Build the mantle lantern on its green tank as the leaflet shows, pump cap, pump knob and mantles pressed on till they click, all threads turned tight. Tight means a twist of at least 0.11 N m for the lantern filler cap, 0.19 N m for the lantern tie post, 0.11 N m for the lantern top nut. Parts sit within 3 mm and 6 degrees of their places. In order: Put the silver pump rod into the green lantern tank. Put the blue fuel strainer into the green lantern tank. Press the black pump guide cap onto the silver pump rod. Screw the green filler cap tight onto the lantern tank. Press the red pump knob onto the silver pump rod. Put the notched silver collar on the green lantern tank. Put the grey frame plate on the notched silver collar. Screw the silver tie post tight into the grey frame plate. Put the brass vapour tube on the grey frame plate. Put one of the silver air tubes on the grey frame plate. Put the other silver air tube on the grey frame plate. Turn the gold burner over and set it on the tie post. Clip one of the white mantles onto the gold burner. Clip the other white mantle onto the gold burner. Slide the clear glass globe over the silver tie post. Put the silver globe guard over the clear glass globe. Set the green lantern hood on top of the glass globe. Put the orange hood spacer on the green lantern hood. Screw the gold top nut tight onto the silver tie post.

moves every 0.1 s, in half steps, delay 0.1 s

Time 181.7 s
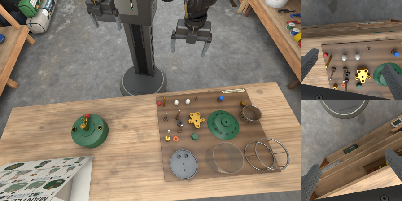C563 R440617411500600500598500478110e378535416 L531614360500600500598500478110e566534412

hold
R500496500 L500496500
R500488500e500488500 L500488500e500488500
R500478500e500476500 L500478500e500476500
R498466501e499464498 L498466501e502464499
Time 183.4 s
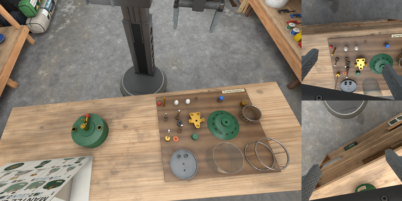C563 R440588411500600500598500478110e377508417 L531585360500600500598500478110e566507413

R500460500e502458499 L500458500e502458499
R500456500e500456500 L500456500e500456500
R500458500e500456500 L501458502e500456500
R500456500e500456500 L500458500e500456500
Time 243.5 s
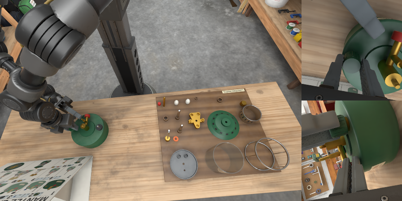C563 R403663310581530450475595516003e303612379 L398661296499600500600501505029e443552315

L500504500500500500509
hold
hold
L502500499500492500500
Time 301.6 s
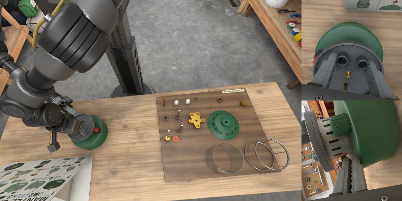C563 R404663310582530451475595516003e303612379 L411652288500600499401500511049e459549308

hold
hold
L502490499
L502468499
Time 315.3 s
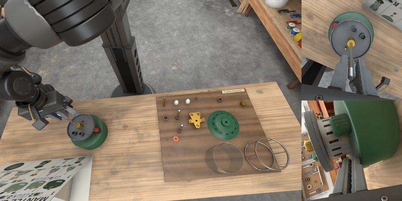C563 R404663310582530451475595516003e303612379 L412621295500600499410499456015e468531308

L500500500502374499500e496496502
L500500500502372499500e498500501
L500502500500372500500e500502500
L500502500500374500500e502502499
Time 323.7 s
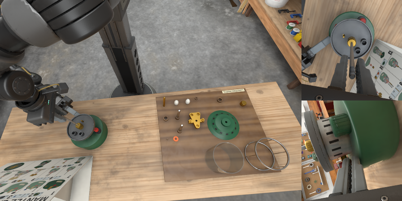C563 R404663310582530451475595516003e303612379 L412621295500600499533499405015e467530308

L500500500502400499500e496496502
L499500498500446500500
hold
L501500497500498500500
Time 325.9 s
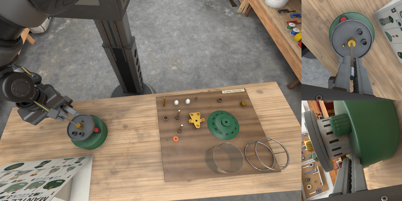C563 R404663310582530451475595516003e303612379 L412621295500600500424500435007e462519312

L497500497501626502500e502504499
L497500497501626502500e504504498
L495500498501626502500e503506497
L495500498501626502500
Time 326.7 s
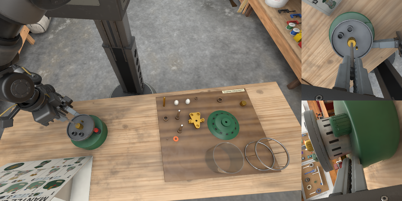C563 R404663310582530450475595516003e303612379 L412621295500600500452500587007e462518313

L496500502503626501500e503506497
L496500502503626501500e501506497
L496500502503626501500e502502499
L497500503503626501500e504504498
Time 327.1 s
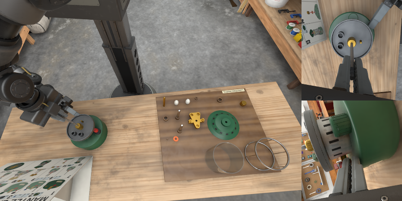C563 R404663310582530450475595516003e303612379 L412621294500600500538500593007e461518313

L497500503503626501500
L499500503503628501500
L497500503502628499500
L497500503502600499500
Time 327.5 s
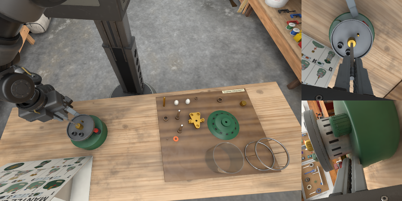C563 R404663310582530451475595516003e303612379 L412621294500600500596500529007e461516314

L499500503502552499500
hold
hold
hold
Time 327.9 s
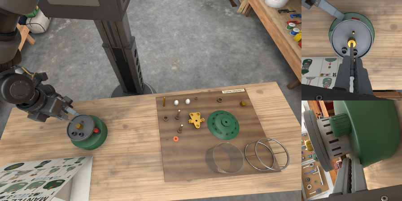C563 R404663310582530451475595516003e303612379 L412621294500600500599500484007e459514316

L499500503502500499510
L499500503502500499508
hold
hold
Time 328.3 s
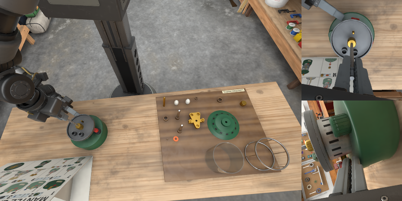C563 R404663310582530451475595516003e303612379 L412621295500600500599500484008e459513316

L498500501500490500500
L498500501500450500500
L500502500500406500500
L499502498499380498500
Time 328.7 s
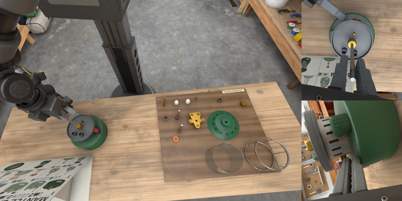C563 R404663310582530451475596516003e303612379 L411621295500600500600500497015e459514315

L499500498499372498500
L497500499500374500500
L499500498500374500500e516526486
L499500498500374500500
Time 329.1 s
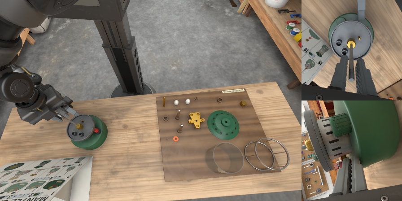C563 R404663310582530451475595516003e303612379 L411621295500600500567500574015e463520312

L500500500500372500500
L500502500500374500500
L499502498500374500500
L499502498500374500500
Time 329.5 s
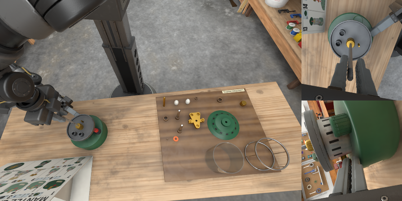C563 R404663310582530451475595516003e303612379 L411621295499600500485500599015e466526309

L499500498499374498500e504524494
L499500498501372497500e497508499
L499500498502374499500e500502500
L500500500500374500500e498498501
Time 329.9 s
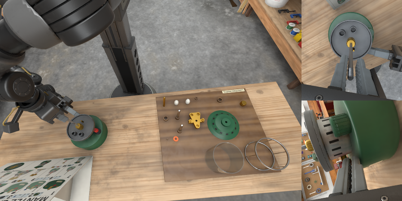C563 R404663310582530451475595516003e303612379 L411621295500600500414500551015e467531308

L500500500499374498500
L500500500499374498500e498498501
L500502500500374500500e498496501
L500500500500374500500e496494502
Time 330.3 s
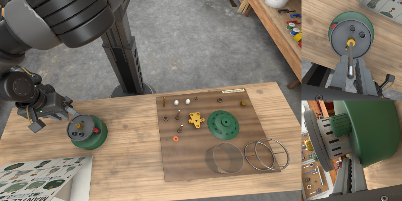C563 R404663310582530450475595516003e303612379 L411621295500600500406500465015e467531308

L500500500500374500500e498498501
L502500499500372500500e500500500
L502500499500372500500e498496501
L500500500500374500500
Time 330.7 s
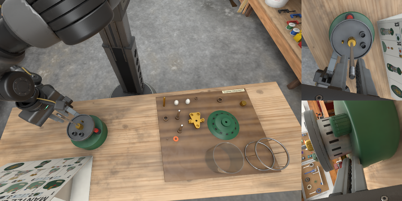C563 R404663310582530451475596516003e303612379 L412621295500600499467499406015e467530308

L498500501500374500500e498500501
L500502500502372499500e500502500
L500500500500382500500e496494502
L500500500500422500500
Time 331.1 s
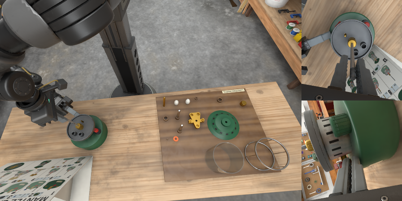C563 R404663310582530450475596516003e303612379 L412621295500600500552499415015e467530308

L500500500500466500500
hold
hold
hold
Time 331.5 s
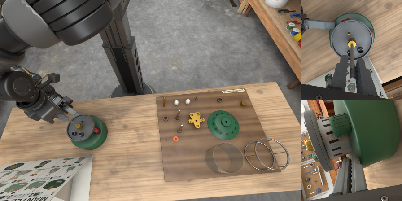C563 R404663310582530451475595516003e303612379 L412621295500600500579500438015e467530308

L499500498500502500485
hold
hold
hold
L498500501
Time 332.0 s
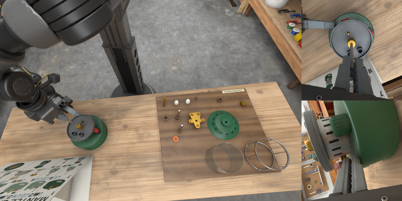C563 R404663310582530451475595516003e303612379 L412621295500600500578500438007e467530308

hold
L498500501500526500500e495488504
L498500501500574500500
L498500501500610500500
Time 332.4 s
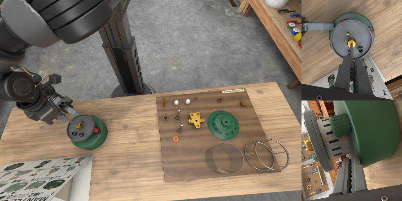C563 R404663310582530450475595516003e303612379 L412621295500600500570500428007e467530308

L497500499500624500500e487470510
L497500499500626500500
L497500499500628500500
L497500499500628500500e484470514
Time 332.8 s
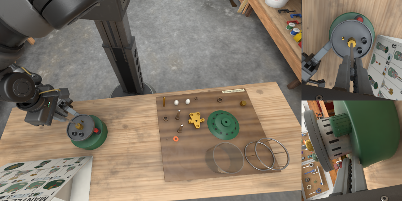C563 R404663310582530450475595516003e303612379 L412621294500600500492500400007e465524310

L496500500500628500500
L496500500500626500500
L496500500500626500500e492488506
L496500500500628500500e498496501
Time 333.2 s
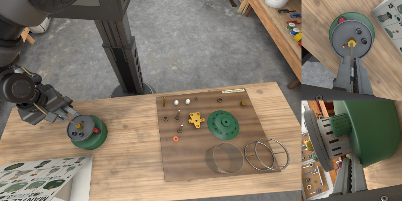C563 R404663310582530450475595516003e303612379 L412621294500600500417500444007e462519313

L496500500501626502500e502500499
L496500500501626502500e502500499
L496500502501626502500e504504498
L495500503501628502500
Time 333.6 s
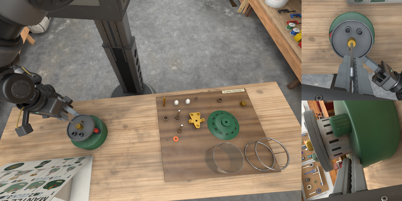C563 R404663310582530450475595516003e303612379 L412621294500600500404500529007e462518313

L496500502501626502500e500498500
L496500502501626502500e503506497
L496500502501626502500e503506497
L496500502503626501500e502502499
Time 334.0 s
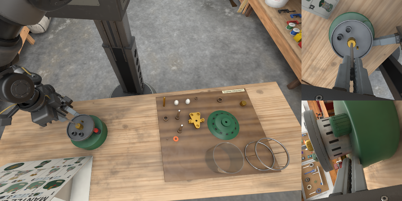C563 R404663310582530450475595516003e303612379 L412621295500600500461500592007e462518313

L496500502503628501500e500500500
L497500503503628501500e500500500
L497500503503626501500e502502499
L498500501503626501500e501506497
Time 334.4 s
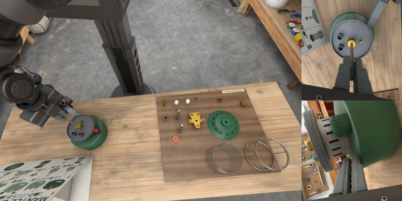C563 R404663310582530450475595516003e303612379 L412621295500600500548500588007e461518313

L499500503503626501500
L499500503503628501500
L498500501502628499500
L498500501502598499500
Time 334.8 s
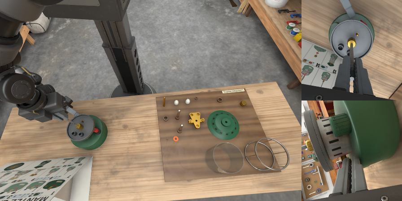C563 R404663310582530451475595516003e303612379 L412622295500600500598500519007e461516314

L498500501500554500500
hold
hold
hold
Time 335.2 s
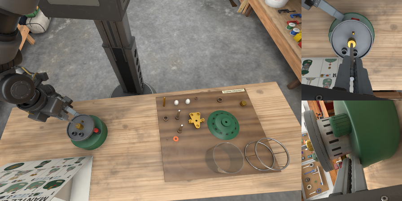C563 R404663310582530450475595516003e303612379 L412622295500600500599500484007e459514316

L498500501500500500510
L498500501500500500508
hold
hold
L500500500502472499500
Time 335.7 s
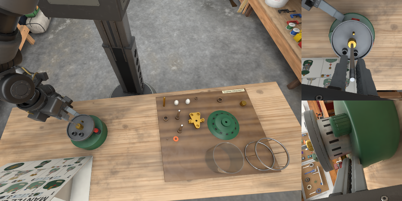C563 R404663310582530450475595516003e303612379 L412622295500600500599500483015e459514316

L500500500502424499500
L500500500500388500500
L499500498499374498500
L499500498499374498500
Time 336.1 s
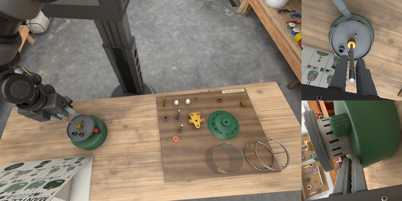C563 R404663310582530450475595516003e303612379 L412621295500600501596500527015e461516314

L497500499500374500500
L499502498500374500500
L499502498500376500500e511522491
L499500498499374498500
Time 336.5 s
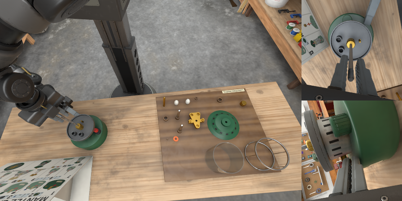C563 R404663310582530450475595516003e303612379 L411622295500600501540499592015e464523311

L498500501499374498500
L497500499500374500500
L499502498500374500500
L501500497500372500500
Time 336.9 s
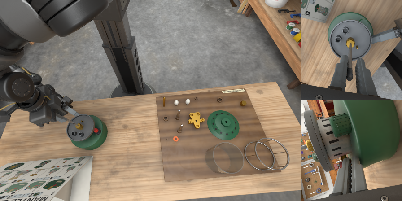C563 R404663310582530450475595516003e303612379 L411621295500600500454500589015e466528309

L502500499500372500500e503512497
L500500500500374500500e498496501
L499500498499376498500e496494502
L500500500500374500500e498498501
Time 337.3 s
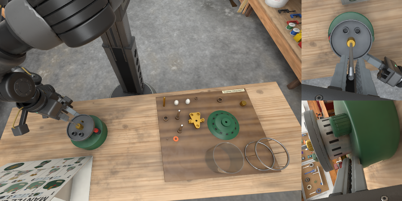C563 R404663310582530450475595516003e303612379 L411621295499600500402499520015e468531308

L500502500500374500500e500502500
L502500499500374500500e498498501
L502500499502374499500e500500500
L500500500502374499500e496496502
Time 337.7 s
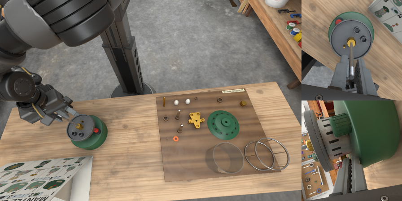C563 R404663310582530450475595516003e303612379 L412622295500600499422499437015e468531308

L500502500500372500500e496496502
L500500500499372498500e496498502
L500500500500374500500e502502499
L500500500500374500500e502502499
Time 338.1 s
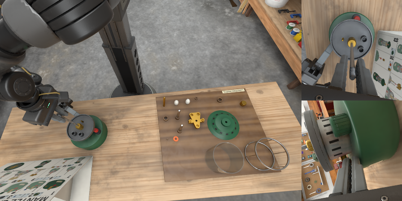C563 R404663310582530450475596516003e303612379 L412622295500600499500499400015e467530308

L500500500500374500500e502502499
L500502500502400499500e496498502
L500500500500446500500
hold
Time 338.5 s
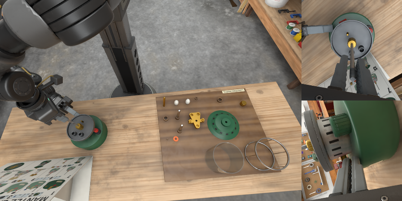C563 R404663310582530450475595516003e303612379 L412622295500600500574500432015e467530308

hold
hold
hold
hold
L497502499502500499485
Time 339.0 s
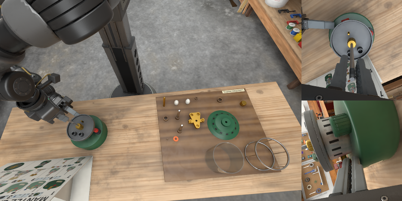C563 R404663310582530450475595516003e303612379 L412621295500600499578499438015e467530308

hold
L500500500500500500500
hold
L498500501500526500500
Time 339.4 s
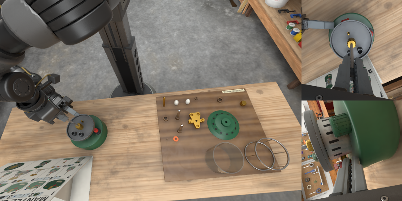C563 R404663310582530450475595516003e303612379 L412622295501600500578500438007e467530308

L498500501500574500500
L498500501500612500500e491472509
L497500499500624500500
L497500499500626500500
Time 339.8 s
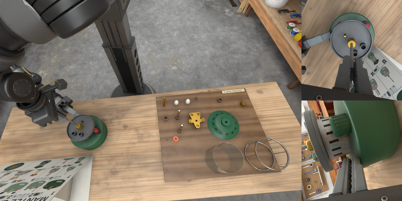C563 R404663310582530450475595516003e303612379 L412622295500600500535500406007e466528309

L497500499500626500500e488468512
L498500501500626500500
L498500501500626500500
L496500500500626500500
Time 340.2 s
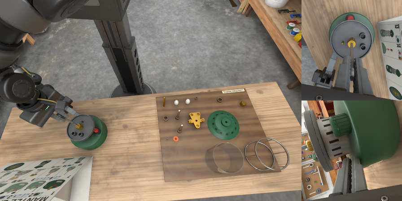C563 R404663310582530450475595516003e303612379 L412622294500600499450500414007e464522311

L496500500501626502500
L496500502501626502500e497494503
L496500502500626500500e504502498
L496500500500600500500e506508495
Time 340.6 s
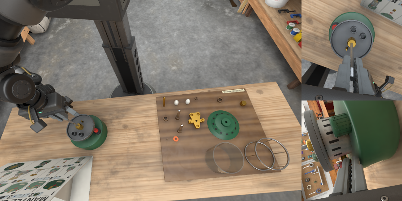C563 R404663310582530450475595516003e303612379 L412622295500600500401500484007e462518313

L497500499501554502500
hold
hold
hold
